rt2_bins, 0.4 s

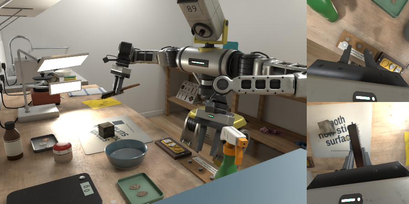R 374 -283 1039, 29 -1 -96, -3 -100 0, 24. L 387 296 963, 33 4 -94, 15 -99 1, 38. Base. Camera 944 734 1324, -59 -75 -29, -79 62 0

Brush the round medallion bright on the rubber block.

0 128 128 128 128 128 128 255 120 160 115 129 128 135 167 128 128 128
